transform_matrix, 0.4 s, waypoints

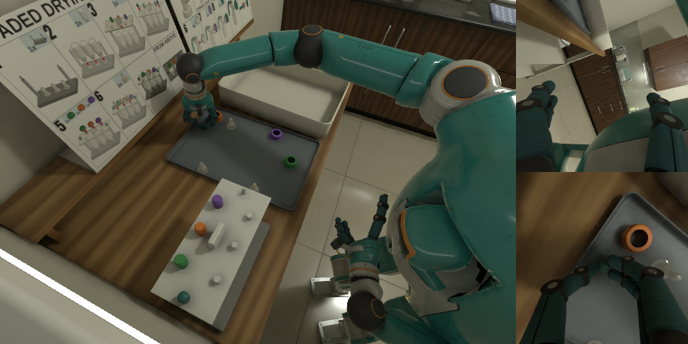R 584 -501 31, 3 -20 -98, -99 -17 0, 13, tips 0 -15 145, 12 16 146, -12 15 146. L 159 -140 45, -31 -94 -12, -40 1 92, 126, tips 0 75 145, 12 -74 147, -12 -74 147. Base. Camera 472 116 630, -8 -56 -82, -100 8 4
right matrix: 0.169 -0.985 0.032 0.584 -0.965 -0.172 -0.197 -0.501 0.199 0.002 -0.980 0.031; gripper: 0.013; thumb: 0.000 -0.015 0.145; index: 0.012 0.016 0.146; middle: -0.012 0.015 0.146
left matrix: 0.865 -0.396 -0.309 0.159 -0.332 0.011 -0.943 -0.140 0.377 0.918 -0.122 0.045; gripper: 0.126; thumb: 0.000 0.075 0.145; index: 0.012 -0.074 0.147; middle: -0.012 -0.074 0.147
base: 0.000 0.000 0.000

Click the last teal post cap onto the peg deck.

right gripper: 0.000; thumb: 0.000 -0.010 0.144; index: 0.012 0.012 0.146; middle: -0.012 0.013 0.146
